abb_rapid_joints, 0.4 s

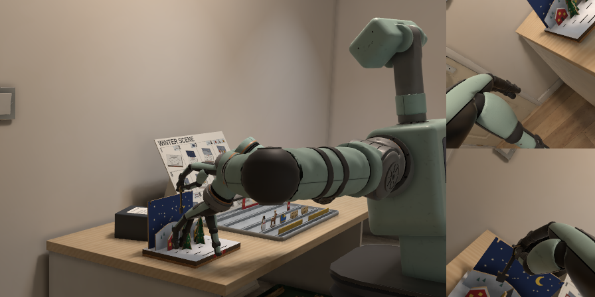R joints 68 11 -45 91 30 -101 102, 603 73 180, 43 18 -88, 90 -9 42, 0, tips 18 53 95, 19 62 107, 4 61 106. L joints 19 94 -17 140 74 -74 86, 403 311 124, 0 0 -100, -100 0 0, 81, tips 13 10 103, 18 -89 104, 3 -90 105. Torso joints 215. Base. Camera -323 1403 508, 52 -84 -13, -85 -53 4
T_ROB_R: MoveAbsJ [68.1,11.1,-44.7,91.1,29.8,-100.7,102.3], vmax, fine, tool0;
T_ROB_R: g_MoveTo 0.0;
T_ROB_R: Set_thumb [18.1,53.0,94.7];
T_ROB_R: Set_index [18.6,62.4,106.7];
T_ROB_R: Set_middle [3.5,61.4,105.5];
T_ROB_L: MoveAbsJ [18.9,94.3,-16.8,140.2,73.8,-74.1,86.5], vmax, fine, tool0;
T_ROB_L: g_MoveTo 80.6;
T_ROB_L: Set_thumb [12.7,10.3,103.3];
T_ROB_L: Set_index [17.8,-89.0,104.3];
T_ROB_L: Set_middle [3.5,-89.5,105.2];
Set_torso [214.7];
Set_base [0.0,0.0,0.0];

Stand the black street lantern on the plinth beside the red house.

T_ROB_R: MoveAbsJ [65.6,10.2,-52.9,84.6,22.2,-91.0,106.8], vmax, fine, tool0;
T_ROB_R: Set_thumb [18.3,54.0,93.6];
T_ROB_R: Set_index [18.0,61.8,106.5];
T_ROB_L: MoveAbsJ [18.9,94.4,-16.8,140.2,73.8,-74.0,86.4], vmax, fine, tool0;
Set_base [0.1,-0.1,0.0];
